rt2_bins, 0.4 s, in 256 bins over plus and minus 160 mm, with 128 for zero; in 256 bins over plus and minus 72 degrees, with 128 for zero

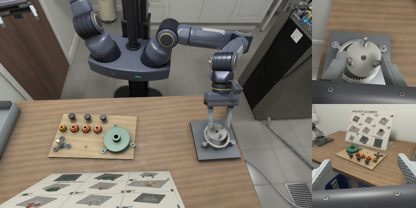R 229 -390 1133, 74 66 -12, 67 -74 5, 110. L 507 424 974, 65 12 -75, 18 -98 0, 56. Base. Camera 842 196 1543, -57 -2 -82, -10 99 5

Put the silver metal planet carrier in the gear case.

0 128 128 128 128 128 128 0 127 134 124 128 128 129 148 128 128 128
